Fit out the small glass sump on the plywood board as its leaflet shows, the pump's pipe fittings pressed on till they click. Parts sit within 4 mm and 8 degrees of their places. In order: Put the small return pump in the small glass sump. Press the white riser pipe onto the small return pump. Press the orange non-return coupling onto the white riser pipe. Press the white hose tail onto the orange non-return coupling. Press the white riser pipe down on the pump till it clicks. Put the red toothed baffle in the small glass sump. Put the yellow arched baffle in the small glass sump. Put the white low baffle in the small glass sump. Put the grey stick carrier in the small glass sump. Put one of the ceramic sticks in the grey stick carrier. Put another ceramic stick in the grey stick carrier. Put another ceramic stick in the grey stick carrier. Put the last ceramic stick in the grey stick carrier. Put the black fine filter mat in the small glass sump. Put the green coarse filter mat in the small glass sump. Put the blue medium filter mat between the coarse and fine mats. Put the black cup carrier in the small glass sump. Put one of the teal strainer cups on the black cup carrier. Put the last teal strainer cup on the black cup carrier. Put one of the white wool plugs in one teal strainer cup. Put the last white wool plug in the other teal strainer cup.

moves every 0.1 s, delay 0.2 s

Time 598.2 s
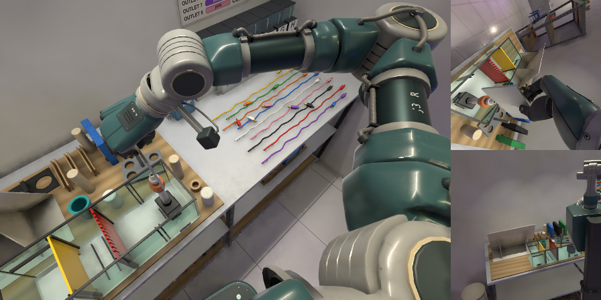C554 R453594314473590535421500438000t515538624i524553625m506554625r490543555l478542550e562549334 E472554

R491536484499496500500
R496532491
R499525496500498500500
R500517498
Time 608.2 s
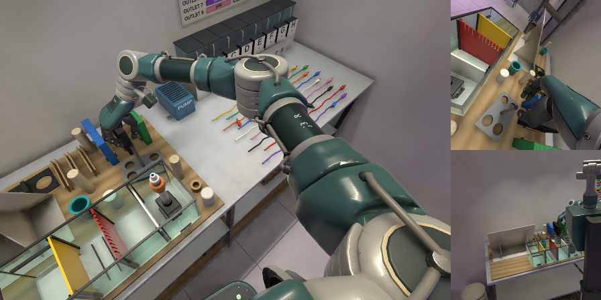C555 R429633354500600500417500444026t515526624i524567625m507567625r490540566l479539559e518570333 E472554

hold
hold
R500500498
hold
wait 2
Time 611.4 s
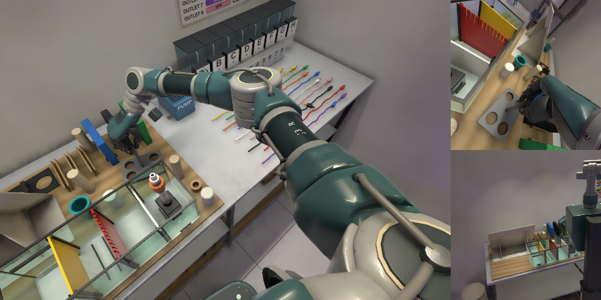C554 R429642353499600501417500444004t515536624i524556625m506555626r491540562l479540555e517574332 E472554

R500496498
R500490498r500501497l500501498
R500480499500503500500
R500471499500506500500
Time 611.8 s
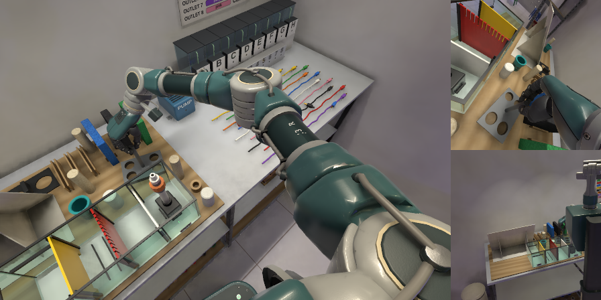C555 R429642353500600501417500444004t515536625i524556625m506555626r490540559l479540553e518574332 E472554

R499461497500510499500t501514495i498494497r499501499l500501499e511476507
R497454495500514499500t501515495i498493497m499492496e514470507
R494450491500516499500t501517494i498492497m499491496r500501499e512466506
R492453487500518499500t501518494i498491497r500501499
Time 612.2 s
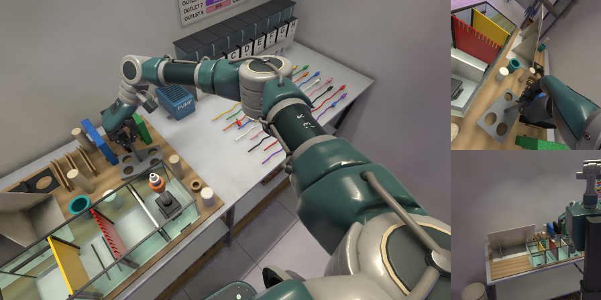C555 R429629353500600501412501453004t515536624i524556625m506555626r490541557l478541552e523564335 E472554

R489457483500518499500
R486463478500518499500t501517494r500501499
R485468474500518498500
R486473469500519498500e493463495
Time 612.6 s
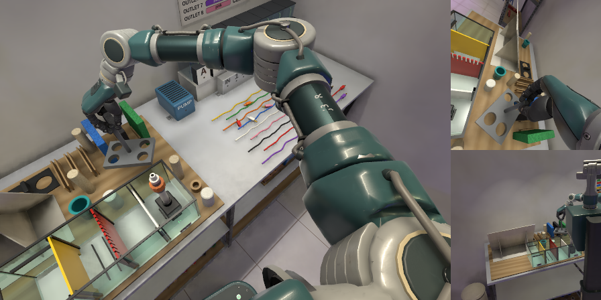C554 R425610348501600501403502477003t515537624i524556626m505554626r490542556l478542551e526550336 E472554

R487478466500519499500e491462493
R490482463500518499500
R495486461499518499500
R500490459499519499500
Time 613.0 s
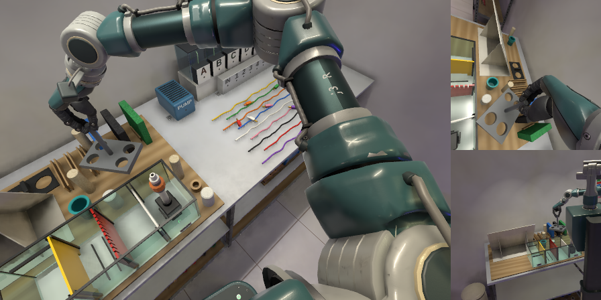C554 R420599335503600500400503504003t515537624i524556626m505554626r490543556l478542551e523534334 E472554

R506493458499519499500
R513494458500519498500
R520496459499519498500t500516494i498490496e497474489
R527499460499519499500e500477490
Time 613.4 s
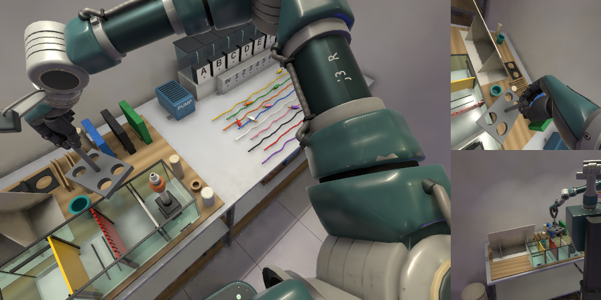C554 R421595319504600498405505530003t515537624i524556626m505554626r490543556l478542551e520522329 E472554

R531504464499517499500e502484493
R530511471499514499500e501493496
R523516480499511499500
R514520488500508499500
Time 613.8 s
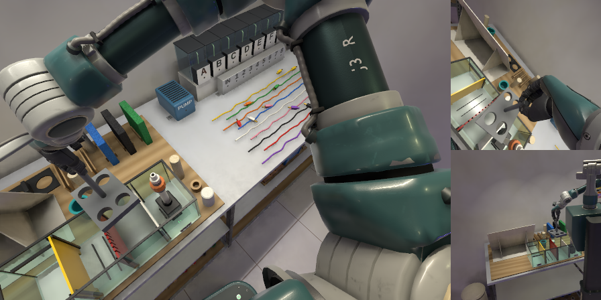C554 R430595305505600497414506550003t515537624i524556625m505554626r490543556l478542551e520515327 E472554

R506518493500505499500
R502513496
R500507498
R500503498
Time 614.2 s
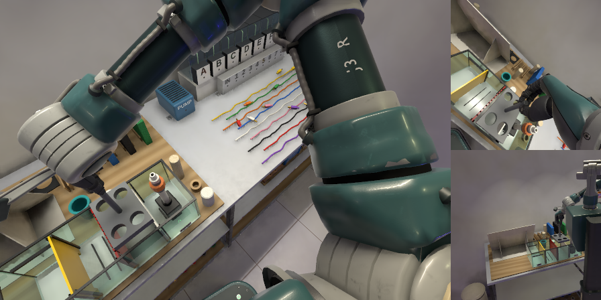C554 R437603299505600495421507561003t515537624i524556625m505554626r490543556l478542551e518517327 E472554

R500501498
hold
R499500499
R499500499
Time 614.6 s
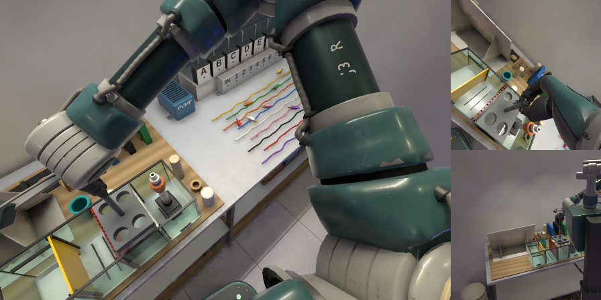C554 R438604299505600495421507561003t515537624i524556625m505554626r490543556l478542551e517518327 E472554

hold
hold
hold
hold
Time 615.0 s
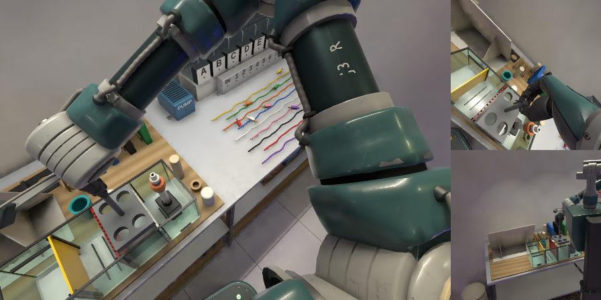C554 R438605299505600495421507561003t515537624i524556625m505554626r490543556l478542551e517518327 E472554

hold
R499501498501501500500
R499503497503501500500
R498504496504501501500t499516494
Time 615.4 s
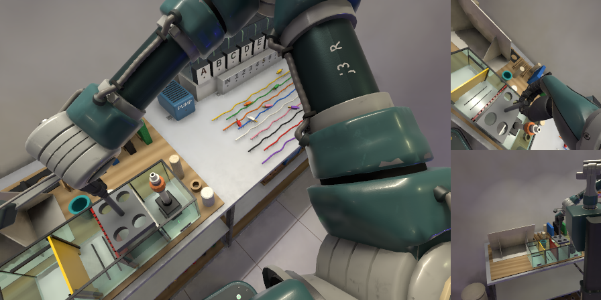C554 R437605299505600495421507561003t515537624i524556625m505554626r490543556l478542551e517518327 E472554

R499505496
R500505497
R499505499
R497504500
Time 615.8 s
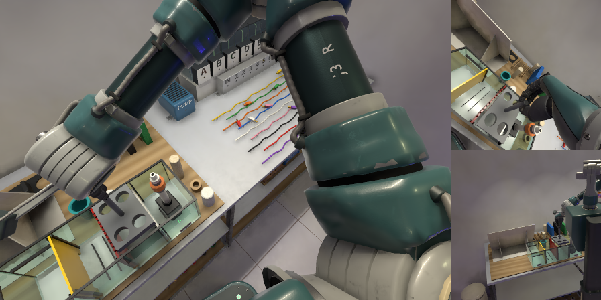C554 R437607298504600499422504562003t514537624i524555625m505554626r490543556l478542551e515519327 E472554

R495503501
R496502500
R497503499501500500500
R499499499500500500500
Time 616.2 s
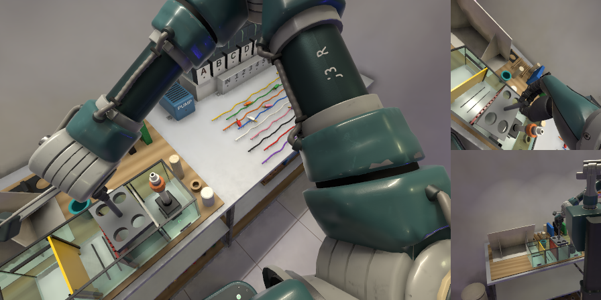C554 R436608299504600499422504562003t514537624i524555625m505554626r490543556l478542551e513520327 E472554

R499499499t502518494
hold
hold
hold
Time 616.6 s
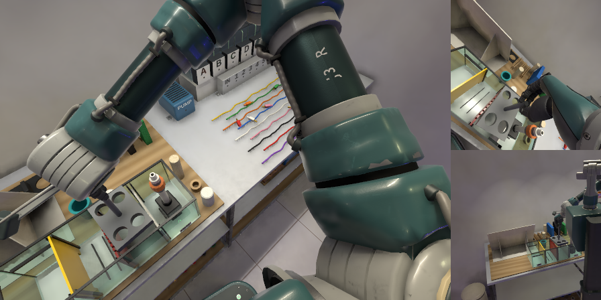C554 R436608299504600499422504562003t513536624i524554625m505554626r490543556l478542551e513521327 E472554

hold
R499500499
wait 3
R499496499
R499492498
R500490498
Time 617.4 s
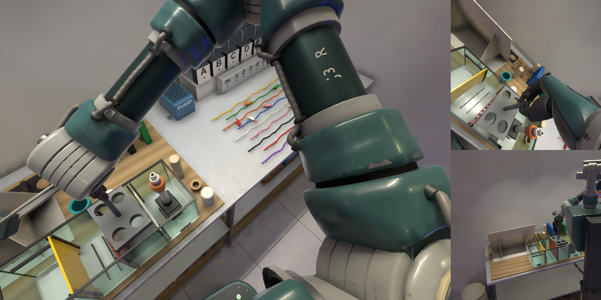C554 R436608299504600499422504562003t514536625i524554625m505554626r490543556l478542551e513520327 E472554

R500492498
R500495499
R499497499
hold
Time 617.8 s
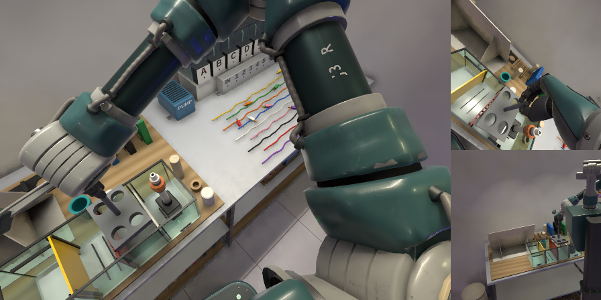C554 R436605299504600499422504562003t514537625i524555625m505554626r490543556l478542551e515519327 E472554

hold
hold
hold
Rt503518493i498491496
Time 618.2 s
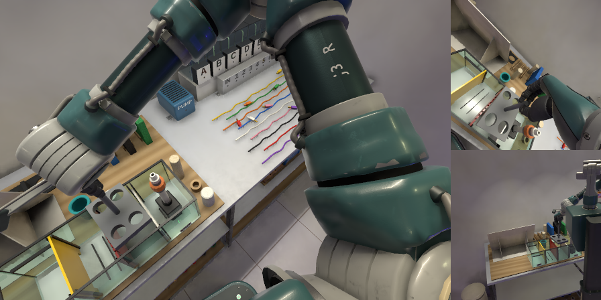C554 R436604299504600499422504562003t514537625i524555625m505554626r490543556l478542551e515518327 E472554

hold
hold
hold
hold
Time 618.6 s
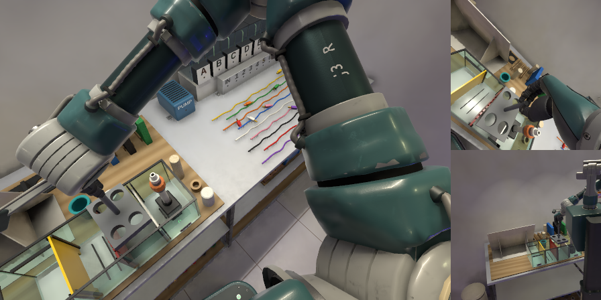C554 R436604299504600499422504562003t514537624i524555625m505554626r490543556l478542551e515518327 E472554

hold
R500500498501501499500
R502501498501503498500
R502503497501504498500
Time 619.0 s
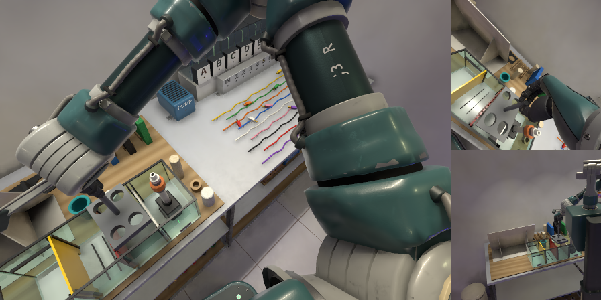C554 R436604299504600499422504563003t514537624i524555625m505554626r490543556l478542551e514518326 E472554

R503504497501505498500
R502504497501504498500
R501505498i497490496
R500505499
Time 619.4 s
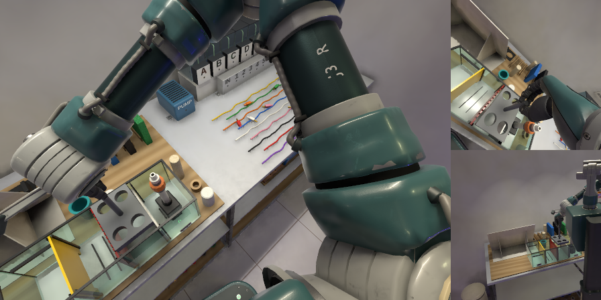C554 R437606299507600500426505567003t514537624i524555625m505554626r490543556l478542551e512518326 E472554

R498504500
R496503500
R495502500
R497503499
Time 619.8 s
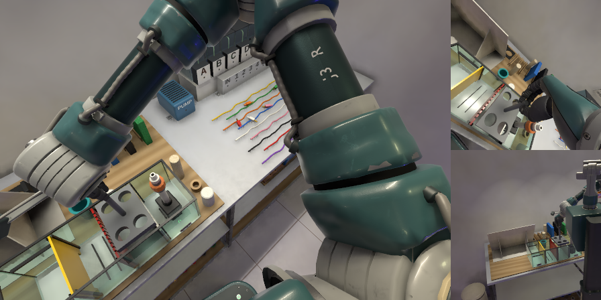C554 R436608299507600500427505568003t514537624i524555625m505554626r490543556l478542551e510520326 E472554

R499504498501500501500
R500505497
R501505496502500501500
R502504496502500501500
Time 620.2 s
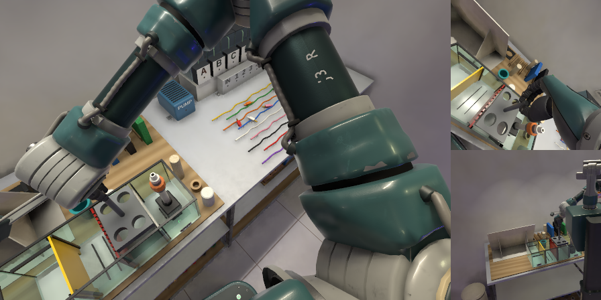C554 R436610299507600501426504568003t514537624i524555625m505554626r490543556l478542551e509521326 E472554

R502503496502500501500e497500499
R501502497501500501500e498499499
hold
hold
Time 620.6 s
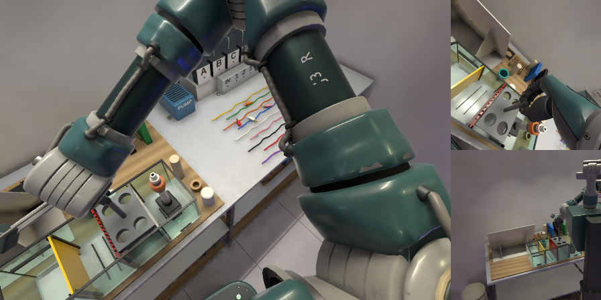C554 R436611298505600503426502568003t514537624i524555625m505554626r490543556l478542551e508521326 E472554

hold
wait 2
R500500497
R501501495502499502500e500506502
R502502493503498503500e500509504
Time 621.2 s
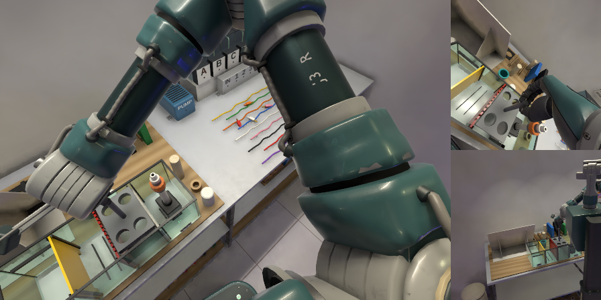C554 R436611298505600503426502568003t514537624i524555625m505554626r490543556l478542551e508521326 E472554

R501503494e500510504
R500504496e500509504
R499505498e500510504
R500505498e500509504
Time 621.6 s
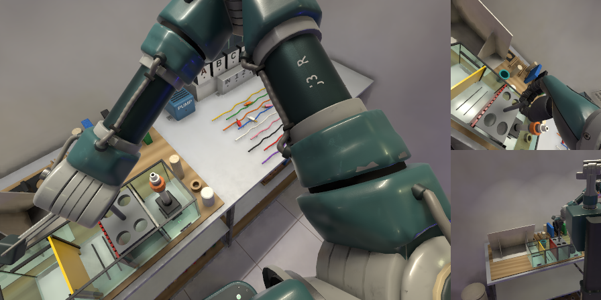C554 R437612296502600506425498566003t514537624i524555625m505554626r490543556l478542551e508525327 E472554

R500505499
R500506498
R499506498
R500505499e502511504
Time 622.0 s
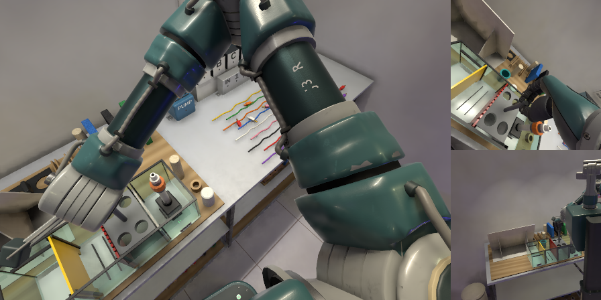C554 R437615296502600506425498566003t514537624i524555625m505554626r490543556l478542551e507528328 E472554

R500504499e503512505
R500502499500500501500e503506503
Re501502501
hold
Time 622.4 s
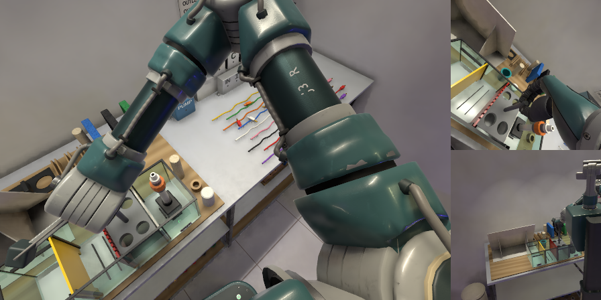C554 R437617296502600506425498566003t514537624i524555625m505554626r490543556l478542551e507532329 E472554

hold
hold
hold
hold
R500503498
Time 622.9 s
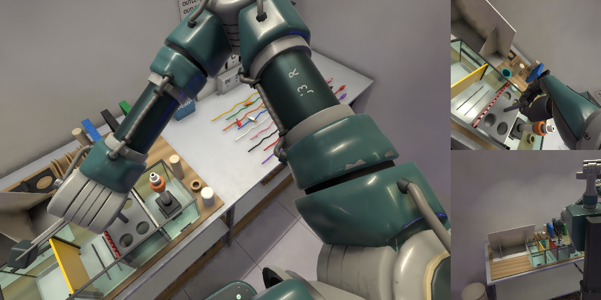C554 R437617296501600506425497566003t514537624i524555625m505554626r490543556l478542551e508532329 E472554

R500507499
R500511499e501515504
R499514499e502525506
R500518499e499527504
R500522499501500500500e500530505
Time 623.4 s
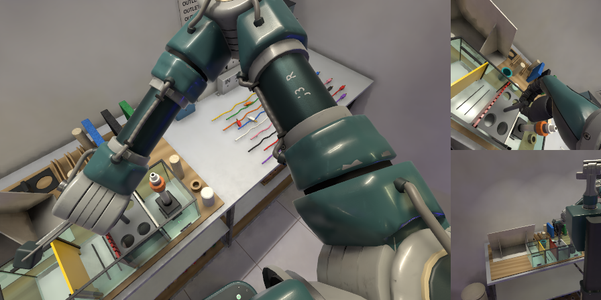C554 R437620296502600505425498566003t514537624i524555625m505554626r490543556l478542551e508538331 E472554

R500526498e502537505
R500529498
R500526499
R500520498e506529502
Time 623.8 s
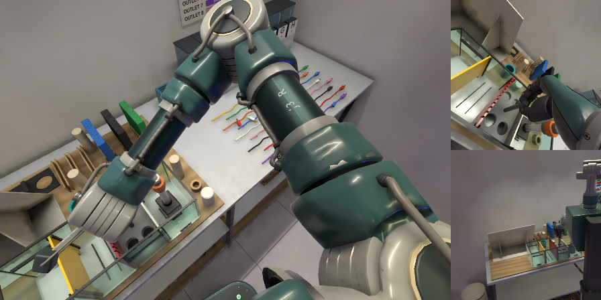C554 R437631297502600506425497566003t514537624i524555625m505554626r490543556l478542551e508551332 E472554

R500514498e509530502
R500511499e507522501
R499507499e504514500
R499504499e504511500
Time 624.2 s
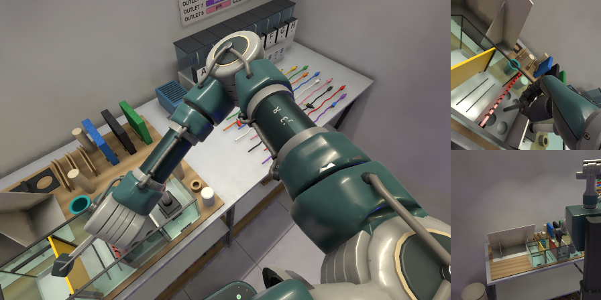C554 R437639297502600506425497567003t514537624i524555625m505554626r490543556l478542551e510562333 E472554

R500502499500500501500
hold
hold
hold
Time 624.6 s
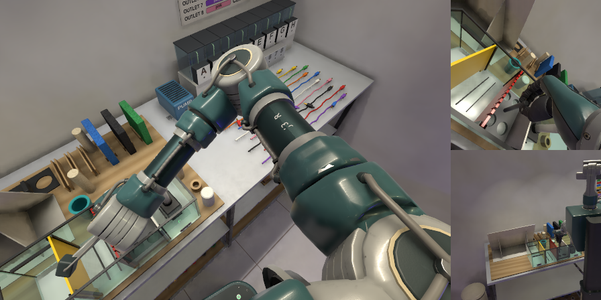C554 R437641297501600506425497566003t514537624i524555625m505554626r490543556l478542551e511565333 E472554

Rt501509497i499494498m500496498
Rt499500500i500499500m500499500
Rt500499500i500501500m500501500
Rt500499500i500502500m500502500
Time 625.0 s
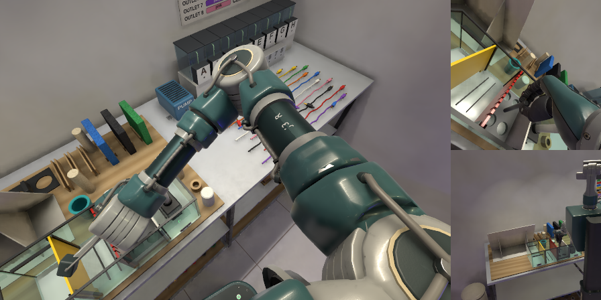C554 R437641297501600506425497566004t514536624i524556625m505554626r490543556l478542551e511565333 E472554

Rt500499500i500502500m500502500
Rt500498500i500503500m500503500
Rt500492500i500509500m500511499r500499504l500499501
Rt501493500m500511499l501498505
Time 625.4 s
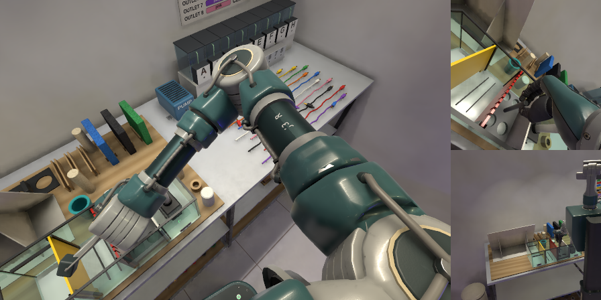C554 R437641297501600506425497566009t514534625i524558625m505557626r490543556l478542551e511565333 E472554

Rt501496500i500505500m501507500r500498507l500499504
Rm501501500l500499503
Rr500501503l500500502
Rr500500502
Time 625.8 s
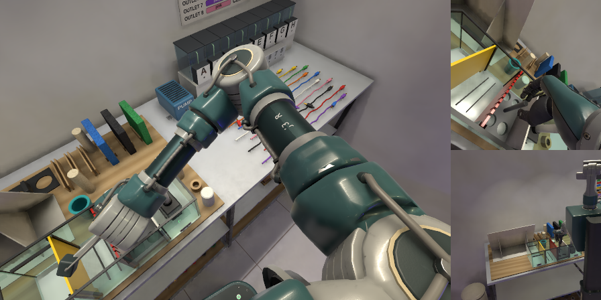C554 R437641297501600506425497566024t515528625i524566625m506567626r490541563l478540555e511565333 E472554

Rr500500502l500500502
hold
Rr500499501l500500502
Rr500499501
Rl501500501
R499495498
R499486498l501499501
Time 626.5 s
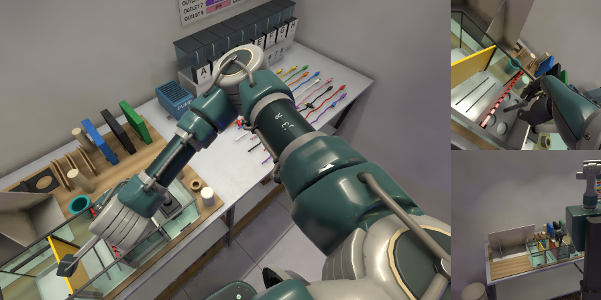C554 R437641297501600506425497566024t515528625i524566625m506566625r490540566l478540559e511565333 E472554

R495477502499502501500t500495500i500505500m500505500
R488473508497505503500t500489500i500511500m500510500
R478476516495508505500m500510500e503489502
R468485523493510507500e500497500
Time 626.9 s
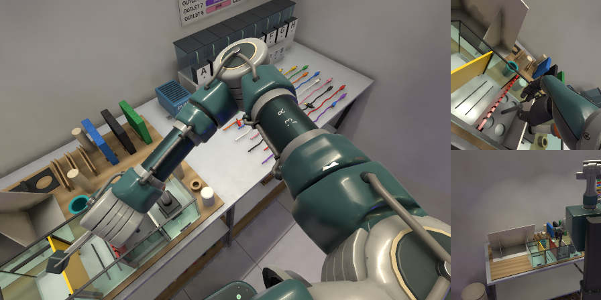C554 R436634298500600505427496568029t515525625i524569625m506569625r490540566l479539560e511562333 E472554

R463493526492512508500m500502500e498505499
R464498526492513509500e497512498
R466500525493513510500e495513497
R467500524493513511500e493513496
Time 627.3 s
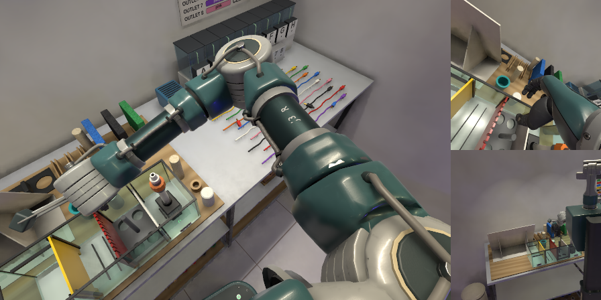C554 R421628309488599494440498580045t515517625i524577625m506577625r490540566l479539560e511562333 E472554

R467500523494513511500
R467500523494513511500
R466501524495513512500
R465502525495513512500e485514491
